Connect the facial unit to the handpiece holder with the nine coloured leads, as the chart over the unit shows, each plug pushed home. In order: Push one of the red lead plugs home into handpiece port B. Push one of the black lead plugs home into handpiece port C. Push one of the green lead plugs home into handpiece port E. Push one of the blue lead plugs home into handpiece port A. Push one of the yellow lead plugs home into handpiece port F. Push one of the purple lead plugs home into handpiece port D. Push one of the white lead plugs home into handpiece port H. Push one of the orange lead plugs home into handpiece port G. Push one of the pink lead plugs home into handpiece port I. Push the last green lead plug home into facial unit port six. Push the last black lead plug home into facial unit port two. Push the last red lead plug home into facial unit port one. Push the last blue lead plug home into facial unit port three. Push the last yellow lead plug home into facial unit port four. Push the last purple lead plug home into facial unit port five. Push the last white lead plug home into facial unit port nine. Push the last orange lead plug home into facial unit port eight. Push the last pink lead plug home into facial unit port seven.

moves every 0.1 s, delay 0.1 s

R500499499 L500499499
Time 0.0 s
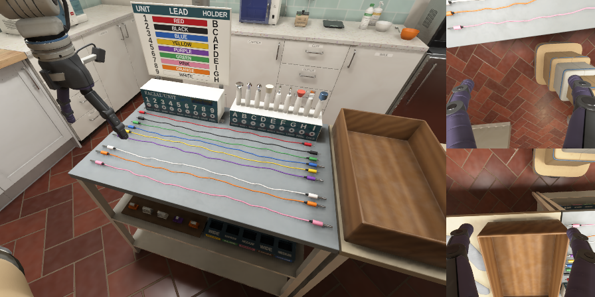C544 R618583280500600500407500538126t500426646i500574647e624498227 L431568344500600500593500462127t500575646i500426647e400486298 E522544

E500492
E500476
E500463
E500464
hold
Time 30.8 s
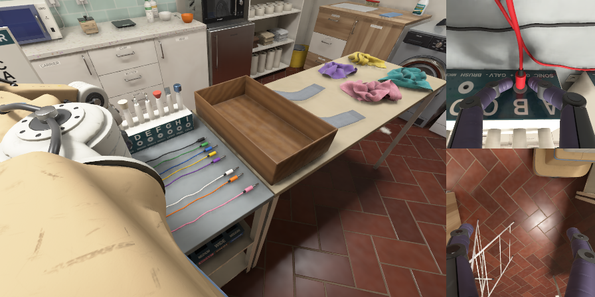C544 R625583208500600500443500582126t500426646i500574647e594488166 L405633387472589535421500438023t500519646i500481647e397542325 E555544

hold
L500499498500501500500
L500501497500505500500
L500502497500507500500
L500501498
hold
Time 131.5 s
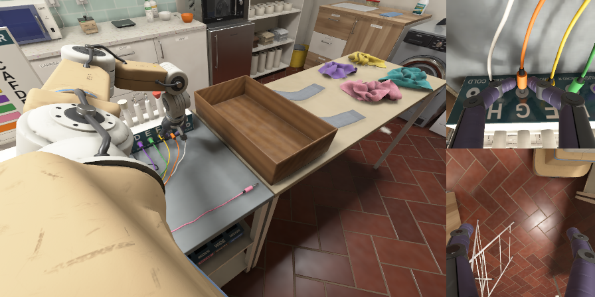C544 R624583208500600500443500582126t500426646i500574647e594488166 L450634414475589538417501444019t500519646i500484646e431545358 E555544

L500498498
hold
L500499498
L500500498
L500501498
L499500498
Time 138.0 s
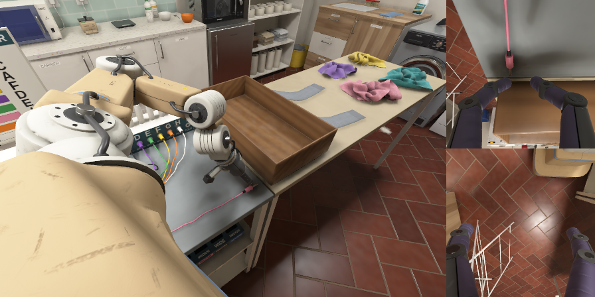C544 R624583208500600500443500582126t500426646i500574647e593488166 L517630356537589526444500583026t500521646i500479647e444552362 E555544

L506506494
L501501497500501500500
hold
hold
L501508501t500499500i500501500
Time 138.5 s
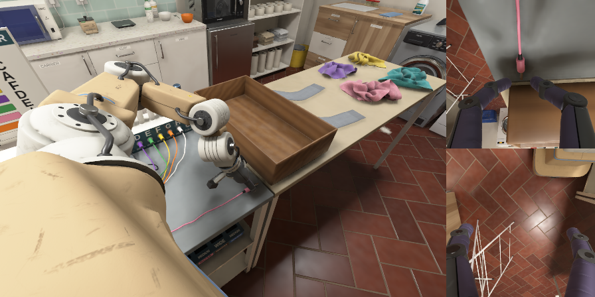C544 R624583208500600500443500582126t500426646i500574647e593488166 L519632354538589525446500584026t500521646i500479647e446554362 E555544

L503518502499500500500t500495498i500506498
L502519502t500499500i500501500
L499516500t500495499i500507498
L498511499t500501501i500499501
L499507499
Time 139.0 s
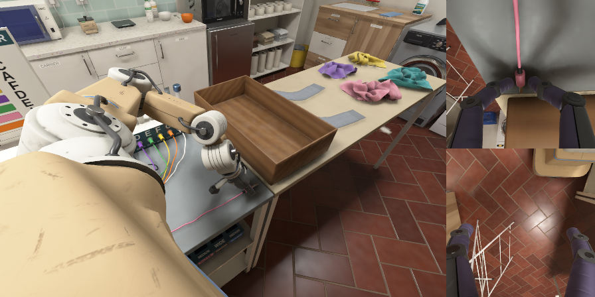C544 R624583208500600500443500582126t500426646i500574647e593488166 L520642355538589524446500584017t500517645i500484645e446558360 E555544

L500504499
hold
hold
Li500498501
Lt500496501i500504501
hold
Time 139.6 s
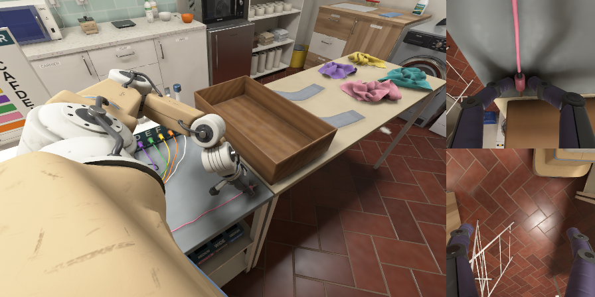C544 R624583208500600500443500582126t500426646i500574647e594488166 L520642355538589525446500584019t500518646i500483646e446558361 E555544

Lt500495500i500505500
Lt500494500i500506500
Lt500494500i500506500
Lt500499500i500501500
Lt500492496i500512494
Lt500484492i500523488
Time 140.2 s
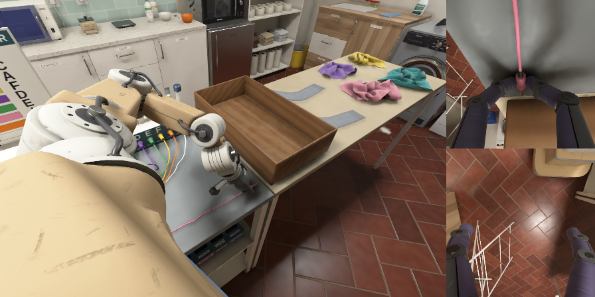C544 R624583208500600500443500582126t500426646i500574647e594488166 L520642355538589525446500584010t500514647i500488647e446558361 E555544

L499500498t500478488i500530482
L499493498499498500500t500479489i500529483
L498484499500495500500
L495476505500490500500t500485494i500521490
L491474511500484500500t500488495i500517492
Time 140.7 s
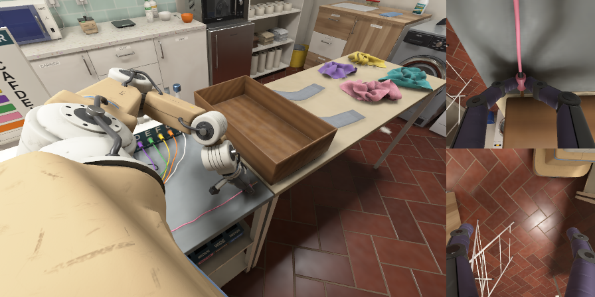C544 R624583208500600500443500582126t500426646i500574647e593488166 L519638355537589526441500581007t500512645i500490646e447556361 E555544

L486478517500481500500t500486494i500520490
L483482522501481500500t500484493i500523488
L481486524501481500500t500482491i500526486
L480489525500481500500t500480490i500529484
L481492524500481501500t500482491i500526486e500490502
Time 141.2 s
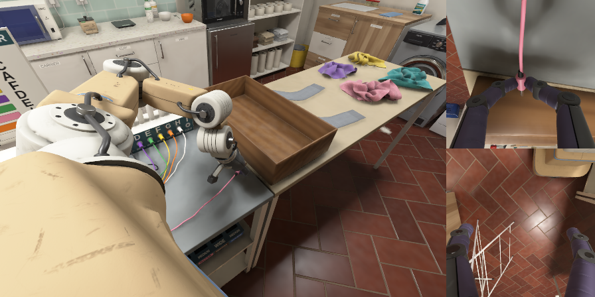C544 R624583208500600500443500582126t500426646i500574647e593488166 L511628367526589537417501556007t500512645i500490646e445551362 E555544

L481493524500481501500t500488495i500517492e501490502
L480494525500481500500t500490496i500514494e498492500
L480496525501481500500t500491496i500513494e498493501
L480497525501481501500e500494502
L481497525500482501500t500490496i500515494e501495501
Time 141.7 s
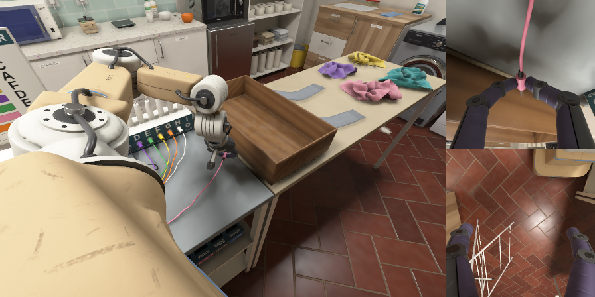C544 R624583208500600500443500582126t500426646i500574647e593488166 L500626381511589544403501523008t500513646i500489646e444546362 E555544

L481498525500482500500t500491496i500513494
L480498525501481500500
L480499524501482500500t500490496i500515493
L481500525500482500500t500491496i500513494
L480502526500481500500
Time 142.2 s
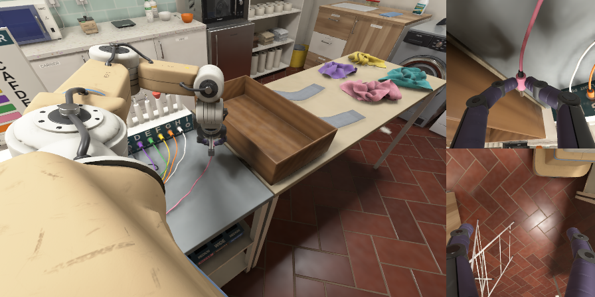C544 R624583208500600500443500582126t500426646i500574647e593488166 L489626395495589545401501488008t500513646i500489646e443546362 E555544

L481502525501481501500t500488495i500516492
L481503525501481501500t500486494i500519491
L481504526501482500500t500484493i500522489
L482506526501483500500t500482492i500525487
L481508526501484500500t500481490i500528484
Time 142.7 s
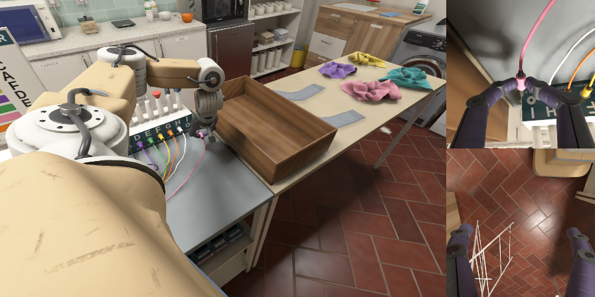C544 R624583208500600500443500582126t500426646i500574647e593488166 L478629410479589540411500454007t500512646i500489646e448547363 E555544

L484510522501491500500t500480490i500529484
L487509517i500529483
L491504510
hold
Lt500483491i500526486
